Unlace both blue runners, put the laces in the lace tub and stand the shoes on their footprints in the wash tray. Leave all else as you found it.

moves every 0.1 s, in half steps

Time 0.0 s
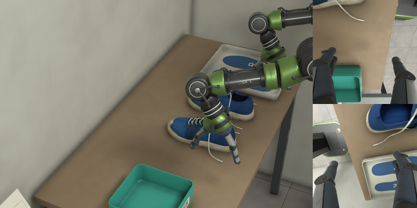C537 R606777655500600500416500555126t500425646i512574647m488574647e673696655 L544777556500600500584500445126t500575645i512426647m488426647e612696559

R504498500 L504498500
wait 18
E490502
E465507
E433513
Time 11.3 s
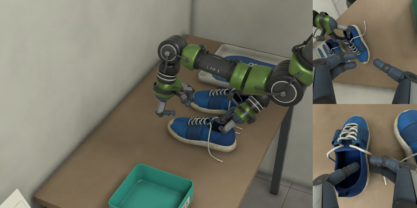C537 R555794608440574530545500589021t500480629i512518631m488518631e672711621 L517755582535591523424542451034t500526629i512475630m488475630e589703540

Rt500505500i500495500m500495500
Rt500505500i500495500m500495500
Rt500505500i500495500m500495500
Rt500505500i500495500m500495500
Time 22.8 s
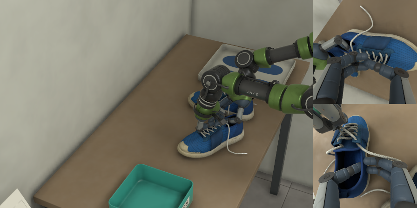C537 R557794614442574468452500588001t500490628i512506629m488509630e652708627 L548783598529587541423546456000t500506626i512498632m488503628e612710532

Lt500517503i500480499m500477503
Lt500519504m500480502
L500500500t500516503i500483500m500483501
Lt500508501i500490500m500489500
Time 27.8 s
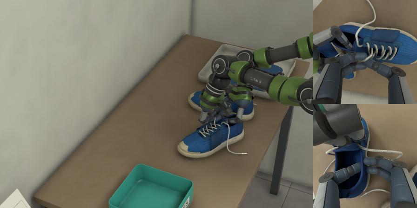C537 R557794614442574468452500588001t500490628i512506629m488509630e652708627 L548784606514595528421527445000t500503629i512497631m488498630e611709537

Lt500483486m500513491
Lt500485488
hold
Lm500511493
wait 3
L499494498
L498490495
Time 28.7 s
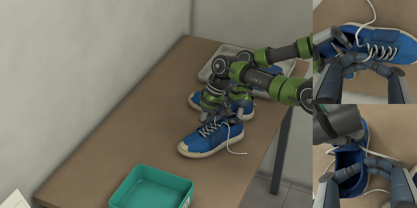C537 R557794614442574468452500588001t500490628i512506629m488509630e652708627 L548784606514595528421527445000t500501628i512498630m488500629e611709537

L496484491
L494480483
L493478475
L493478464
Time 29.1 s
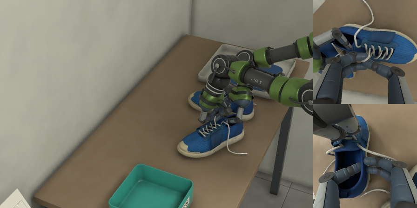C537 R557794615442574468452500588001t500490628i512506629m488509630e652708627 L548782604514595528421527445000t500501628i512498631m488500629e612710535

L492480453
L495484454
Lt500486489
hold
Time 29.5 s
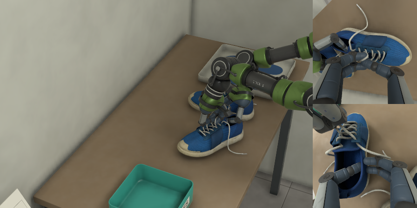C537 R557794614442574467451501587001t500490628i512506628m488509630e652708627 L547781598514595529421528445000t500500627i512496634m488499629e614710532

Li500516486m500512492
Lt500487489
L499492492
Lt500488490i500516489m500511493
Lt500496494i500507493m500503496
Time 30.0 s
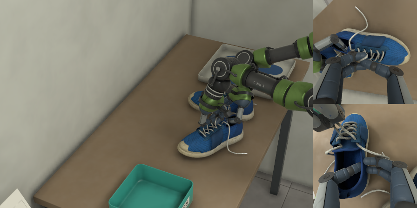C537 R557794614442574467451500587001t500490628i512506629m488509630e652708627 L547781597514595528421528445000t500499627i512496635m488500629e615710531

Lt500512500i500489498m500489500
Lt500523502i500482496m500476502
Lt500523503m500479502
Lt500520503i500485497m500483502
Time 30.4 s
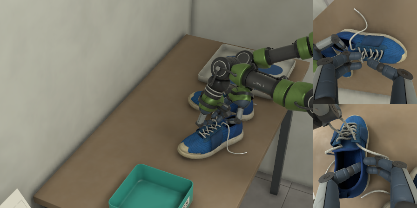C537 R556794614442575468452500587001t500490628i512506629m488509630e651708627 L546780596513595528421527445017t500517629i512482631m488483631e615710531

Lt500510501i500492499m500492500
Li500496500
L501500502t500501500
R507512501 L502500504
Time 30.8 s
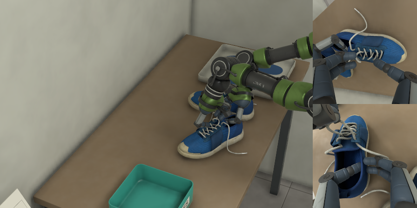C537 R557794614442575468452500588001t500490628i512506629m488509630e652708627 L547780596514595528421527445035t500527630i512475631m488475631e615710531

L504498505
L509488505
L511474504
L507464506500502496500
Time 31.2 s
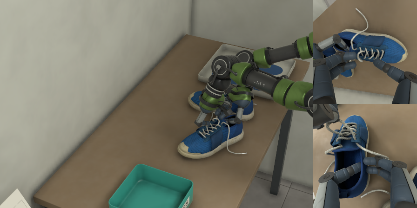C537 R557794614442575468452500588001t500490628i512506629m488509630e652708628 L547778597514595528421527445035t500527630i512475631m488475631e615710531

L498462510498506490500
L486470522496512482500
L477482532494516476500
L472490539493518470500
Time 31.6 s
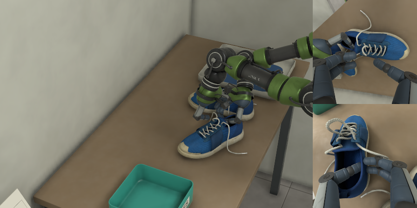C537 R557794614442575468452500588001t500490628i512506629m488509630e651708628 L546774600522594525421533449035t500527630i512475631m488475631e610709535

L472494541493518470500
L481496531496514476500
hold
L496498506
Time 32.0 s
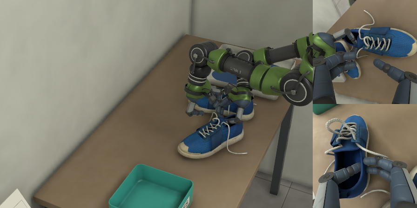C537 R557794614442575468452501588001t500490628i512506629m488509630e652708627 L543773605536591521422542454035t500527630i512475631m488475631e600706544

hold
hold
hold
hold
L504512500485506496500t500495500i500505500m500505500
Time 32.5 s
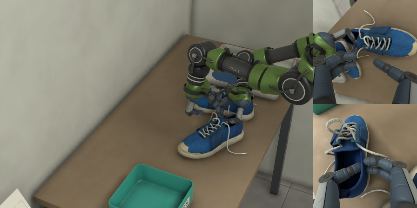C537 R557794614442575468452500588001t500490628i512506629m488509630e652708628 L543773605538590520422543455035t500527630i512475631m488475631e599705545

L507526501472512491500
L511536504461518487500t500495500i500505500m500505500
L511540504459518486500t500495500i500505500m500505500
L514540502464516488500t500495500i500505500m500505500
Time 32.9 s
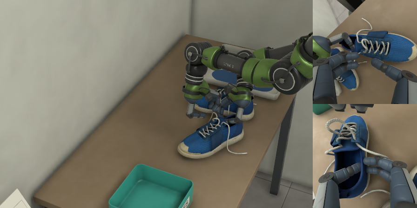C537 R557794614442575468452501588001t500490628i512506629m488509630e652708628 L544777605543590505421540454025t500522630i512479631m488480631e593701553

L517540499473512493500t500498499i500502499m500502499
L520540495483508497500t500492496i500506497m500506497
L522538495t500497499i500502499m500502499
L515528495t500493497i500505498m500505498
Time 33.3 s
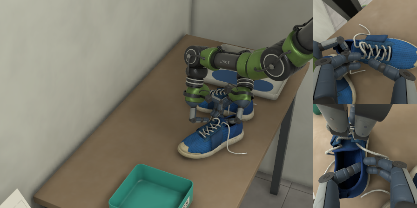C537 R557794614442575468452500588001t500490628i512506629m488509630e652708627 L547784604547587488420537453012t500515627i512485629m488485629e589696561

Lt500502502i500498502m500498502
Li500499502m500499502
hold
hold
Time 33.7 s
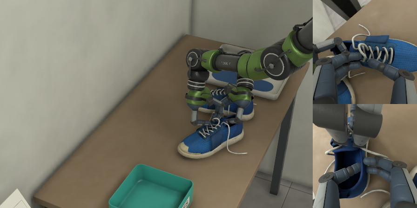C537 R557794614442575468452500588001t500490628i512506629m488509630e652708627 L548786604547587488420537453015t500516629i512484631m488484631e589696561

hold
Lt500496501i500505500m500505500
hold
Lt500495500i500506500m500505500
L503500501t500500499i500506500m500505500
Li500506500m500505500
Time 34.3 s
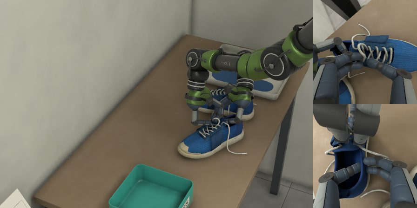C537 R557794614442575467452500588001t500490628i512506629m488509630e652708628 L547786604547587488420537453006t500513630i512490631m488490631e589696561

Lt500501500i500506500m500505500
Li500506500m500505500
Li500506500m500505500
Li500505499m500505500
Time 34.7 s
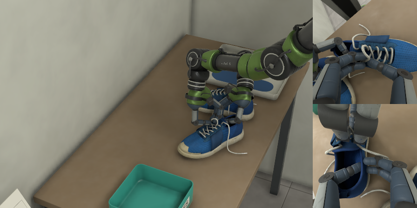C537 R557794614442575468452501588001t500490628i512506629m488509630e652708628 L548786604547587488420537453000t500514629i512497631m488495631e589696561

Lt500497499i500503498m500502499
Lt500490494i500506495m500506496
Lt500484489i500510492m500510492
Lt500484489i500511492m500511492
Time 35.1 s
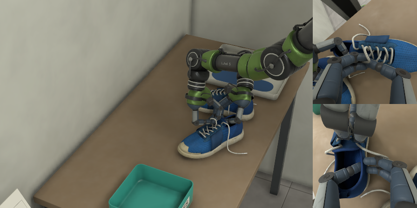C537 R557794614442575468452500588001t500490628i512506629m488509630e652708628 L548787604547587488420537453000t500508627i512501628m488500628e589696561

Li500510494m500509494
Lt500489494
Lt500490494
hold
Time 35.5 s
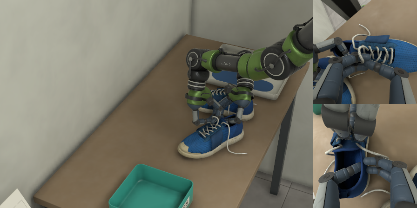C537 R557794614442575468452500588001t500490628i512506629m488509630e652708627 L548786604547587488420537453000t500505625i512502628m488502627e589696561

Lt500490493i500510494m500509495
L501498497
L499494498t500489493
L498488496
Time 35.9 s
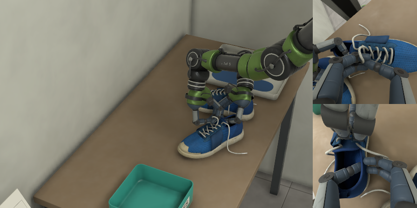C537 R557794614442575468452501588001t500490628i512506629m488509630e652708627 L548786604547587488420537453000t500505625i512503628m488502628e589696561

L496480495
L494474492
L493468485m500509494
L495462478
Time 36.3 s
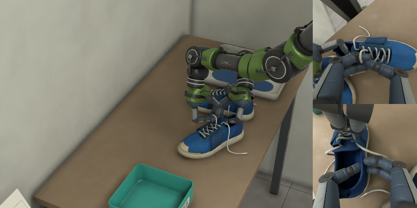C537 R557794614442575468452501588001t500490628i512506629m488509630e652708627 L547783603547587488420537453000t500505626i512503628m488502628e590697559

L497458469t500489492
L498456457
L501456445
L504460446499500498500
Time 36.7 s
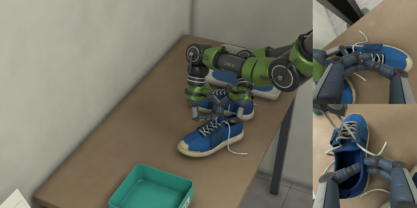C537 R557794615442574467451501587001t500490628i512506628m488509630e652708628 L547777597547588488419536453000t500505626i512503630m488502628e594701552

L503472459
hold
hold
hold
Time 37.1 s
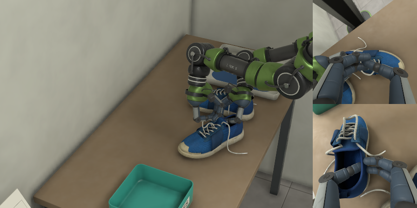C537 R557794614442575467451501587001t500490628i512506629m488509630e651708628 L547774592547587488420537453000t500504626i512503629m488502628e596703549

L501500502t500495498i500501497m500502498
Lt500498499i500498499m500499500
Lt500501500i500496500m500498500
L500500500t500502500i500496500m500498500
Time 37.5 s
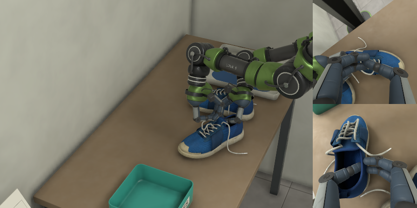C537 R557794614442575467451501587001t500490628i512506629m488509630e652708628 L547774592547587488420537453000t500505626i512500629m488499629e596703549

Lt500504501i500496501m500497501
hold
L500500500
Lt500501501
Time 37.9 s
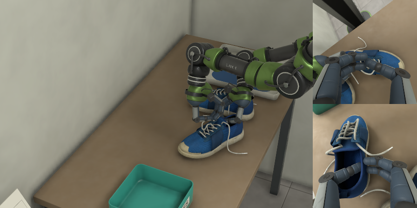C537 R557794614442575467451501587001t500490628i512506629m488509630e652708628 L547774592547587488420537453000t500508627i512497630m488497630e596703549

Lt500495497i500504498m500504498
Lt500489493i500509495m500509495
Lt500486490i500511493m500511493
Lt500490494i500508495m500508495
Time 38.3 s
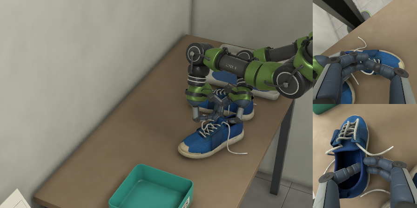C537 R557794614442575467451501587001t500490628i512506629m488509630e652708628 L547774592547587488420537453000t500505625i512499629m488499629e596703549

Lt500494497i500505497m500505497
Lt500502500i500497500m500497500
L501502502t500514503i500484502m500484502
Lt500522504i500478502m500478502
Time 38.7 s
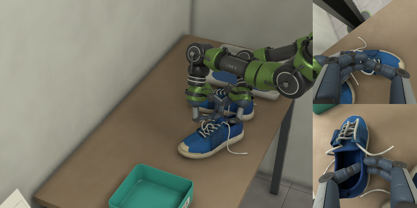C537 R557794614442575467451501587001t500490628i512506629m488509630e652708628 L547774592547587488420537453000t500506625i512496629m488496629e596703549

Li500481502m500481502
Lt500513502i500485501m500485501
hold
Li500496500m500496500
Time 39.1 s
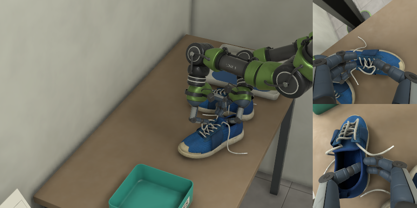C537 R557794614442575467451501587001t500490628i512506629m488509630e652708628 L547774592547587488420537453033t500526629i512476631m488476631e596703549

hold
L503500501t500500501
L503496503
L503484507
L499470513503498501500t500499500
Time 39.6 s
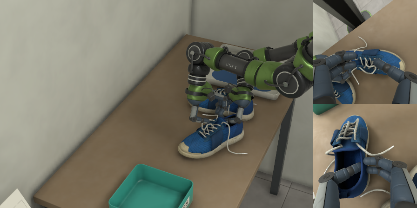C537 R557794614442575467451501587001t500490628i512506629m488509630e652708628 L547773593547587488420537453035t500527630i512474631m488475631e596703549

L495468522510496502500
L486476528519492503500
L484494533528486505500
L482510539536482508500
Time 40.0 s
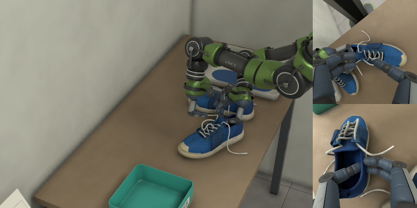C537 R557794614442575467451501587001t500490628i512506629m488509630e652708628 L545770598546589499421540453035t500526630i512474631m488475631e596703549

L483522540543480507500
L483524540544480509500
L487518530531484506500
hold
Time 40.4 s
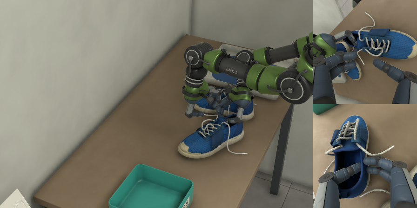C537 R557794614442575467451501587001t500490628i512506629m488509630e652708628 L542773604542588522424547454035t500526630i512474631m488475631e598705545

hold
L501502502503498501500
hold
L502500499
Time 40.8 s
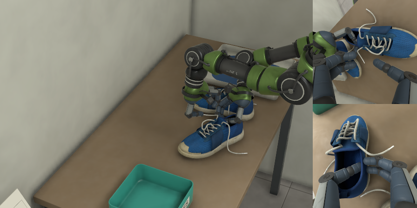C537 R557794614442575467451501587001t500490628i512506629m488509630e652708628 L542774605541588524425547454035t500526630i512474631m488475631e598705544

L502502499496492502500t500495500i500505500m500505500
L504506498490480502500
L508512499484466503500t500495500i500505500m500505500
L510514498479458503500t500495500i500505500m500505500
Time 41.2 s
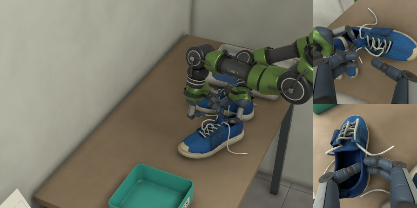C537 R557794614442575467451501587001t500490628i512506629m488509630e652708628 L543775605538589524429545446026t500522630i512479631m488479631e598705545

L510516498477454504500t500495500i500505500m500505500
L508516499477454504500t500499500i500501500m500501500
L509516500477454504500t500495497i500504498m500504498
L509516500477454504500t500499500i500502500m500502500
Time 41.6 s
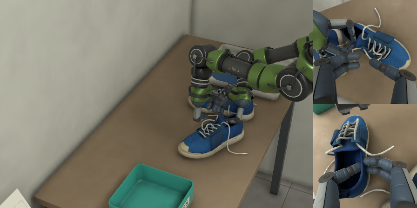C537 R557794614442575467451501587001t500490628i512506629m488509630e652708628 L544777604531593522444536425019t500518629i512482630m488482630e598704547

L509516500476454504500t500495498i500504499m500504499
L510516498475454503500t500493497i500506498m500506498
L509518500479460503500t500501501i500500501m500500501
L509524500484468503500i500499501
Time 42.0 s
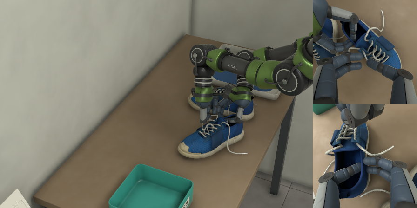C537 R557794614442575467451501587001t500490628i512506629m488509630e652708628 L545780604524596516465524410008t500512627i512487629m488487629e596703551

L510532502489478500500
L511538504494488501500
L511536504
hold
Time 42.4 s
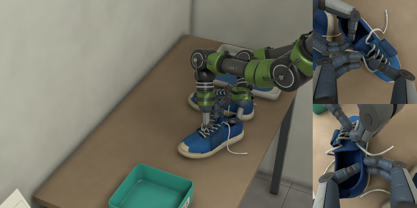C537 R557794614442575467451501587001t500490628i512506629m488509630e652708628 L547786605522597514474519406015t500517629i512485630m488485631e595701554

hold
hold
Li500499501
hold
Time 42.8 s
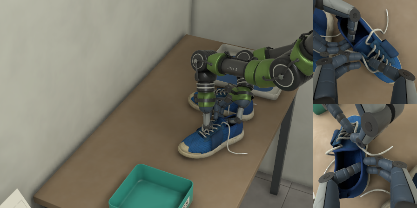C537 R557794614442575467451501587001t500490628i512506629m488509630e652708628 L547787605522597514474519406015t500517629i512485630m488485631e594701554

hold
Li500498501
Lt500496500i500503501m500505500
Lt500495500i500504501
Lm500505500
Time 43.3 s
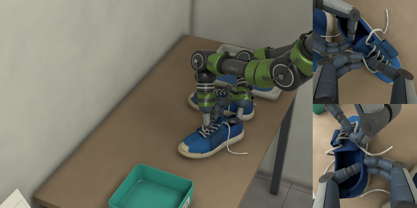C537 R557794614442575467451501587001t500490628i512506629m488509630e652708628 L547787605522597514474519406011t500515630i512487630m488487631e594701554

Lt500495500i500504501m500506500
Lt500500499i500505501m500505500
Lt500500499i500505500m500506499
Li500505500m500506500
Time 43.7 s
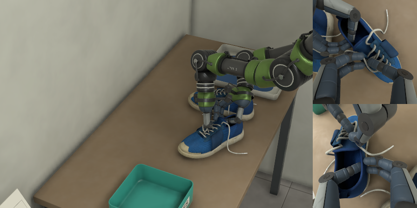C537 R557794614442575467451501587001t500490628i512506629m488509630e651708628 L547787605522597514474520406006t500515630i512490631m488494631e594701554

Li500506500m500505500
Lm500505500
Li500501499m500501499
Lt500492496i500506497m500504497
Lt500486491i500510494m500509494
